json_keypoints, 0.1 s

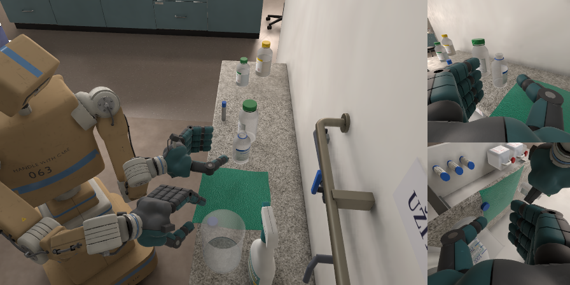R 605 221 970, -3 84 -55, -50 46 73, 51, tips 0 -41 180, 43 36 184, 14 36 184, -14 36 184, -43 36 184. L 455 439 967, 18 98 -11, 98 -19 -2, 81, tips 0 55 180, 43 -51 183, 14 -51 183, -14 -51 183, -43 -51 183. Camera 1040 -38 1735, -55 45 -70, 64 77 0
{"right": {"points": [609.4, 120.9, 1035.6, 623.3, 204.9, 943.8, 587.7, 237.5, 995.7], "thumb": [0.0, -40.7, 180.3], "index": [42.7, 36.0, 183.6], "middle": [14.2, 36.0, 183.6], "ring": [-14.2, 36.0, 183.6], "little": [-42.7, 36.0, 183.6]}, "left": {"points": [433.3, 322.1, 979.6, 504.9, 430.0, 965.7, 405.6, 448.8, 967.6], "thumb": [0.0, 55.4, 179.8], "index": [42.7, -51.5, 183.2], "middle": [14.2, -51.5, 183.2], "ring": [-14.2, -51.5, 183.2], "little": [-42.7, -51.5, 183.2]}}

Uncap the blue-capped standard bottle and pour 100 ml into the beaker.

{"right": {"points": [604.0, 107.2, 1052.8, 617.1, 191.3, 961.2, 581.7, 223.5, 1012.9], "thumb": [0.0, -40.4, 180.3]}, "left": {"points": [432.3, 313.7, 985.2, 503.8, 421.8, 972.0, 404.1, 440.4, 973.7], "thumb": [0.0, 56.1, 179.8], "index": [42.7, -51.9, 183.2], "middle": [14.2, -51.9, 183.2], "ring": [-14.2, -51.9, 183.2], "little": [-42.7, -51.9, 183.2]}}
